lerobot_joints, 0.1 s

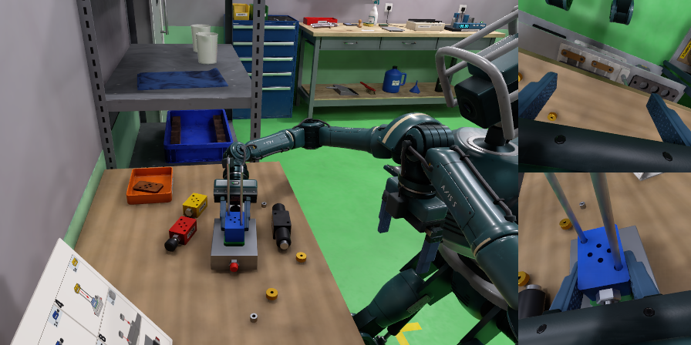R joints 66 60 -66 89 -51 57 -63, 538 -201 72, 23 83 -50, 96 -27 0, 46. L joints 104 32 -68 124 117 -106 98, 290 94 187, 0 0 -100, 0 100 0, 110. Torso joints 253. Base. Camera 735 556 646, -28 -83 -48, -95 30 3
{"right_j1.pos": 66.2, "right_j2.pos": 59.7, "right_j3.pos": -65.9, "right_j4.pos": 88.5, "right_j5.pos": -51.2, "right_j6.pos": 56.6, "right_j7.pos": -63.3, "right_grip.pos": 42, "left_j1.pos": 104.4, "left_j2.pos": 32.3, "left_j3.pos": -68.4, "left_j4.pos": 123.9, "left_j5.pos": 117.5, "left_j6.pos": -106.3, "left_j7.pos": 97.9, "left_grip.pos": 100, "t1.pos": 252.5, "forward.pos": 0.0, "left.pos": 0.0, "turn_left.pos": 0.0}

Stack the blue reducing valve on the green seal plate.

{"right_j1.pos": 66.4, "right_j2.pos": 59.4, "right_j3.pos": -65.9, "right_j4.pos": 88.1, "right_j5.pos": -51.1, "right_j6.pos": 57.2, "right_j7.pos": -63.5, "right_grip.pos": 62, "left_j1.pos": 104.4, "left_j2.pos": 32.4, "left_j3.pos": -68.4, "left_j4.pos": 124.0, "left_j5.pos": 117.5, "left_j6.pos": -106.3, "left_j7.pos": 98.0, "left_grip.pos": 100, "t1.pos": 252.5, "forward.pos": 0.0, "left.pos": 0.0, "turn_left.pos": 0.0}
